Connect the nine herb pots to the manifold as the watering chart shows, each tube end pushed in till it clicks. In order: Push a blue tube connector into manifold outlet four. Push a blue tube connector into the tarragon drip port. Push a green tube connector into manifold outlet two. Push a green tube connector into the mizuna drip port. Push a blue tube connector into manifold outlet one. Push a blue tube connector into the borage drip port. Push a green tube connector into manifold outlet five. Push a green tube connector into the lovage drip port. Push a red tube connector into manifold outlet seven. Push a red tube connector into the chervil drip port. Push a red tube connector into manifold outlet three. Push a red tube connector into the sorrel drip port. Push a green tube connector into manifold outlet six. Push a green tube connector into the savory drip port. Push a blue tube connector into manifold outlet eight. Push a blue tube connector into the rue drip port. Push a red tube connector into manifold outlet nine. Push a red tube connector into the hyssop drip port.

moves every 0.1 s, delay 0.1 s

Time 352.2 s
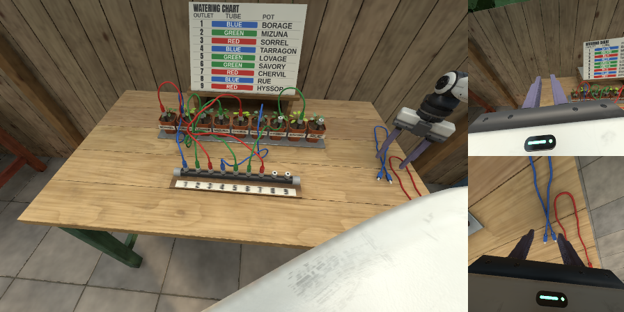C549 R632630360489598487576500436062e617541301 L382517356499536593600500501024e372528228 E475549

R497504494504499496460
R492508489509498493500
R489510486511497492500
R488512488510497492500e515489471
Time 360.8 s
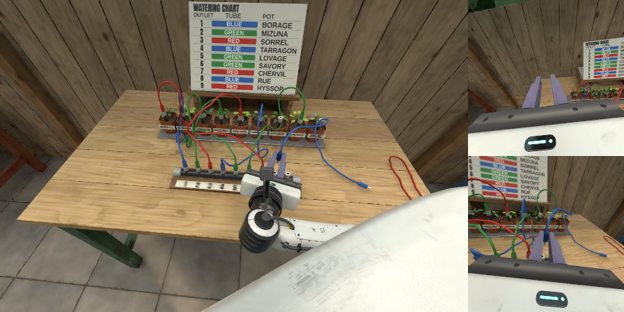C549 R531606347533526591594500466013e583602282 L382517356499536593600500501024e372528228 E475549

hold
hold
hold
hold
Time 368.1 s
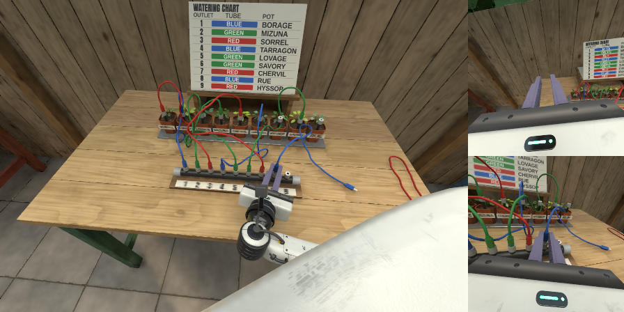C549 R531622348536524590593501463013e580607268 L382517356499536593600500501024e372528228 E475549

R498505500
R499505501
hold
R498504502
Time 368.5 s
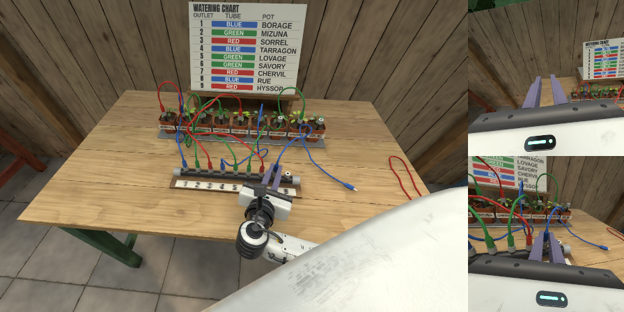C549 R531622348536524590593500463013e579607268 L382516356499536593600500501024e372528228 E475549

R499504503
R500504504
R501504504
R502504504
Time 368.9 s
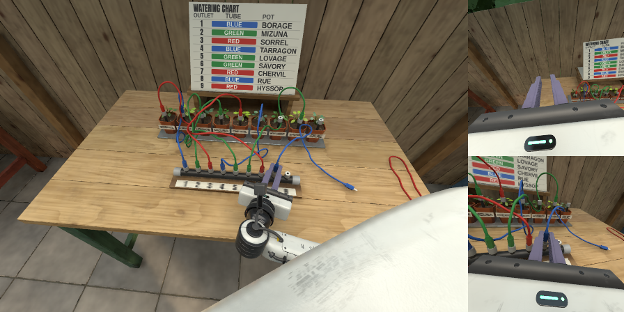C549 R531622349536525590593500463013e580607268 L382516356499536593600500501024e372528228 E475549

R502503505
R503503505
R505503505
R505503503
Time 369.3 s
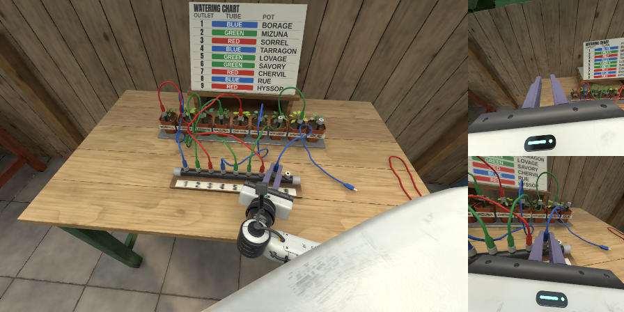C549 R532622349535526590593501463013e581607268 L382516356499536593600500501024e372528228 E475549

R504503502
R504503501
R502503500500500499500
R501504499499499499500
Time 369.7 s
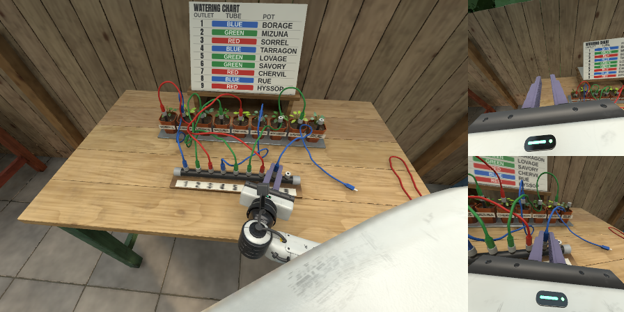C549 R532622348534525590593501464013e581607267 L382517356499536593600500501024e372528228 E475549

R500504499499499499500
R500504499499499499500
R499504499
R501504499498499500500
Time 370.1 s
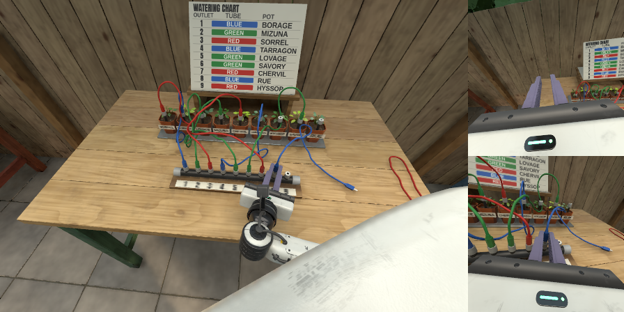C549 R531622348533524591594500465013e581607268 L382517356499536593600500501024e372528228 E475549

hold
R501505499
hold
hold
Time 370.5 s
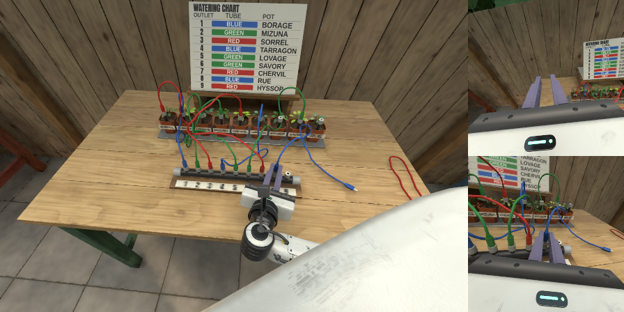C549 R531622348533524591594501466013e582606267 L382517356499536593600500501024e372528228 E475549

hold
R501505498
R501505497
hold
R500505496
R500505494
hold
R499505493
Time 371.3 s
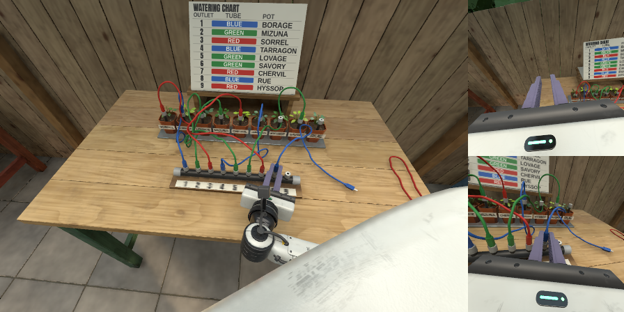C549 R531622348533524592594501466013e582606267 L382517356499536593600500501024e372528228 E475549

R498505493498500500500
R498506496499499500500
R498506498499499500500
R499506499500499500500
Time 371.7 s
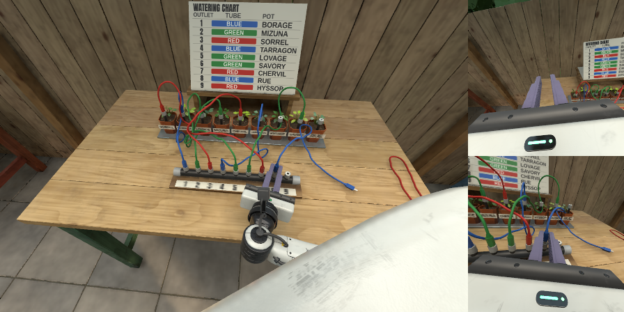C549 R531622348532522592594501467013e582606267 L382517356499536593600500501024e372528228 E475549

R499507499500500499500
R499507500500500499500
R499508500500500500500
R500508500500499500500
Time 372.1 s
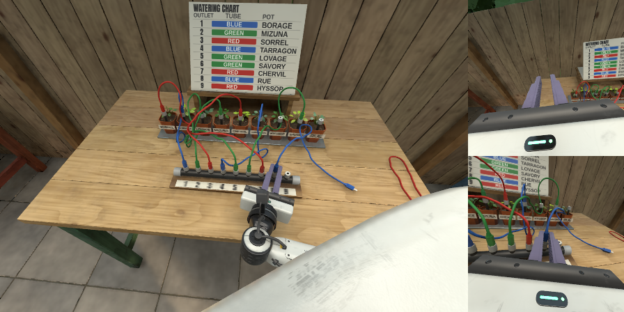C549 R531622348533518593594501466013e582607267 L382516356499536593600500501024e372528228 E475549

R500508501499499499500
R500509501499500499500
R501509501
R501509501499500499500
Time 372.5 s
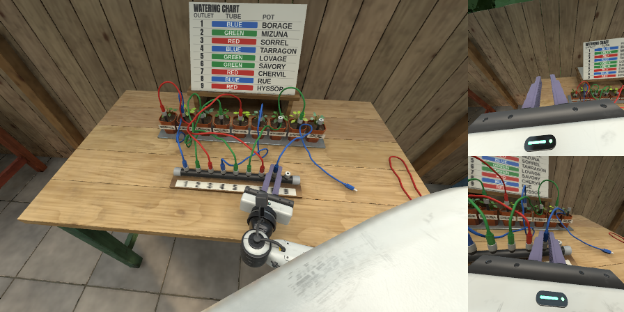C549 R531622348533515593594501466013e582607267 L382516356499536593600500501024e372528228 E475549

R501509501499500499500
R501509501499500499500
R502507501500500499500
R502507501
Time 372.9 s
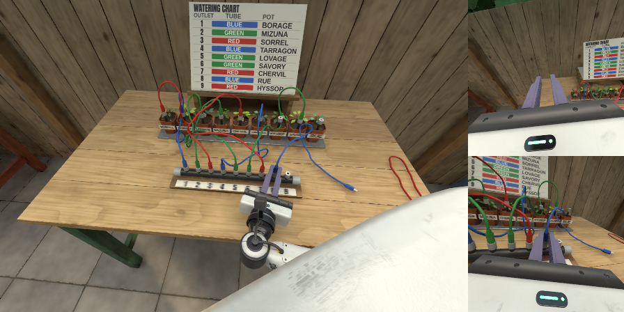C549 R531623348533512593594500466013e581607267 L382517356499536593600500501024e372528228 E475549

R502508501499500500500
R502508501499501500500
R502509501
R501509501498500500500
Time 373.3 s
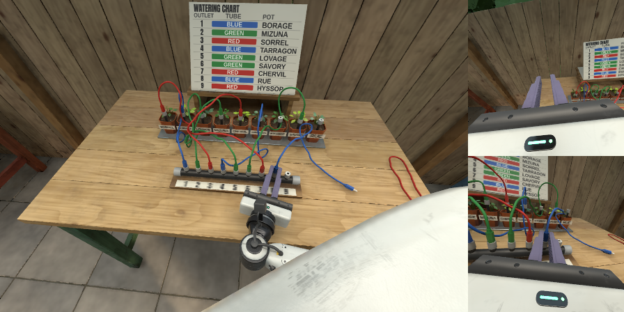C549 R531623348534510594594501466013e581607267 L382516356499536593600500501024e372528228 E475549

R501510501
R500501501500500500500
hold
hold
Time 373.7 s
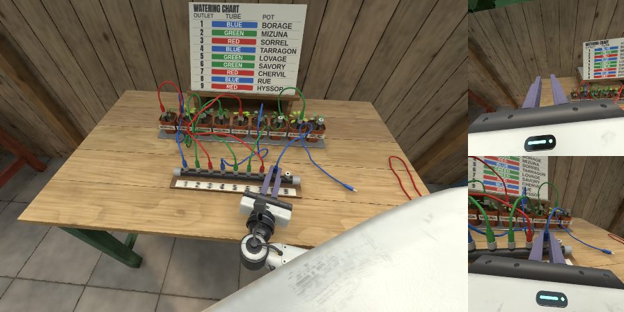C549 R531623347534510594594501466013e581607266 L382517356499536593600500501024e372528228 E475549

hold
hold
hold
hold
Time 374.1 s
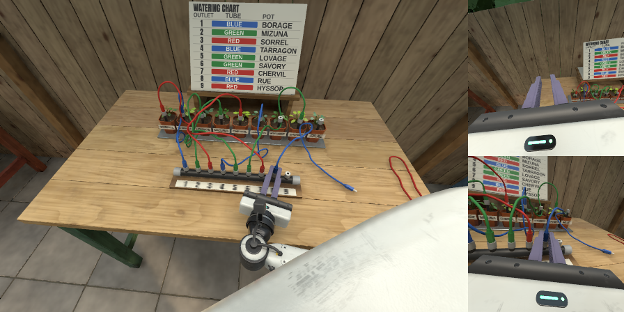C549 R531623347534510594594501466013e581607266 L382516356499536593600500501024e372528228 E475549

hold
R500501501500500500515
R500501501500500500511
hold
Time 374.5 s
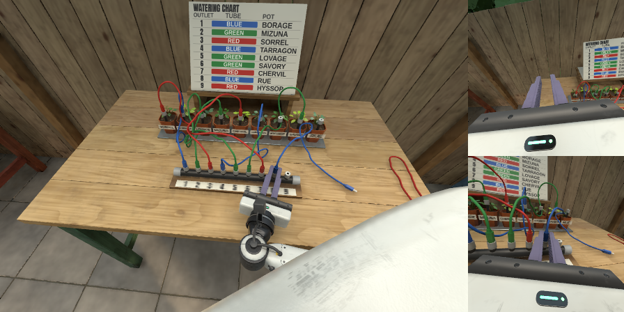C549 R531623347534510594594501466013e581607266 L382516356499536593600500501024e372528228 E475549

hold
hold
hold
hold
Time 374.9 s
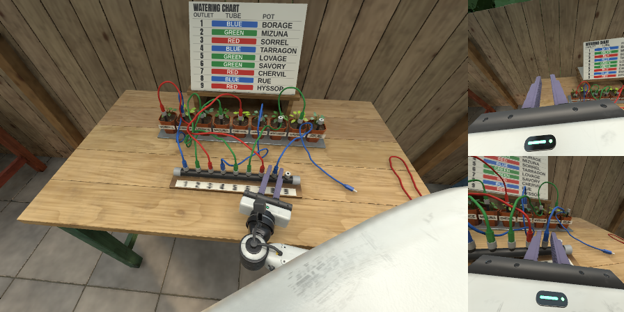C549 R531623347534511594594501466024e581607266 L382517356499536593600500501024e372528228 E475549

Re502498509
Re503496516
R500500500500500500500e502495516
R499500495e500499503
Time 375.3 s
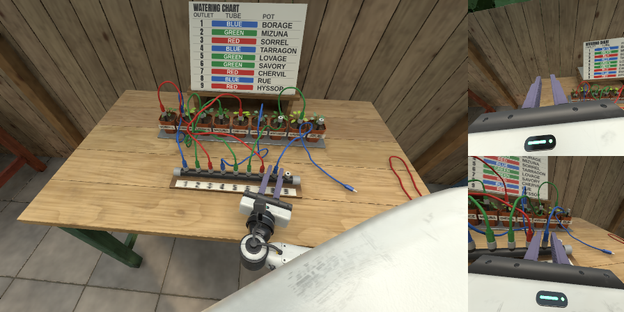C549 R531623347534511594594501466024e582606271 L382517356499536593600500501024e372528228 E475549

R496498489e496504488
R493497482e494506483
R492495478
R492489477
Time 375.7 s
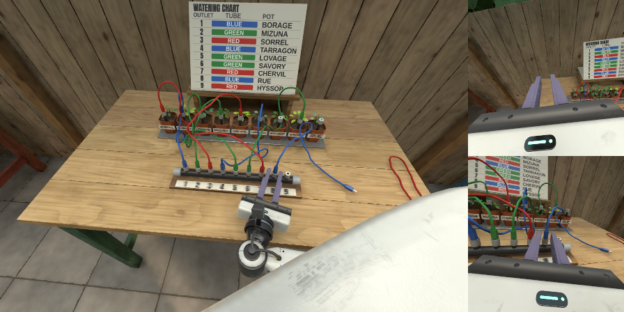C549 R529622342534511594594501466024e580607266 L381517356499536593600500501024e372528228 E475549

R493482480e497501500
R502473493e504496515
R514466509e514491520
R528471525e526485519
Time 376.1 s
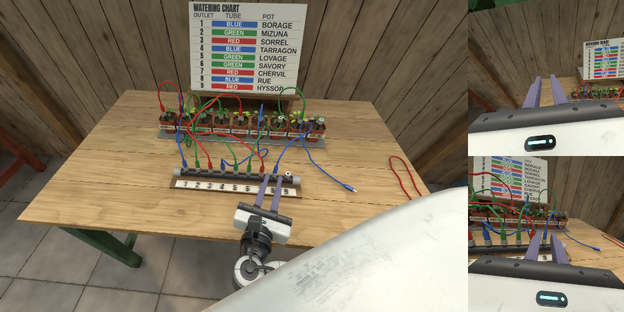C549 R528613336533511594594501466024e582606270 L382517356499536593600500501024e372528228 E475549

R540481534e537478517
R545492534495500497500e542473516
R546499530487500494500e541469515
R542503524478499491500e536466516
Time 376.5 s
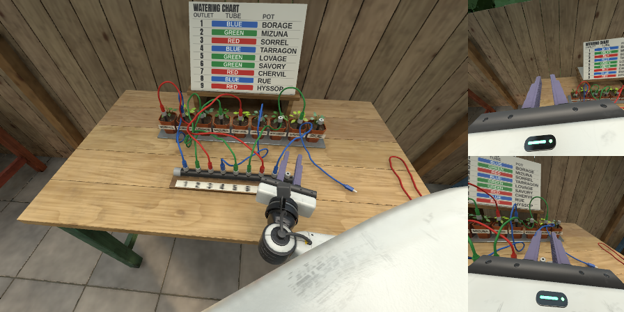C549 R548606351534518592594493467024e600594277 L382517356499536593600500501024e372528228 E475549

R537506518471498488500e530464519
R533509512468496487500e526463520
R530510508466494488500e523462518
R527511504465492489500e520460517
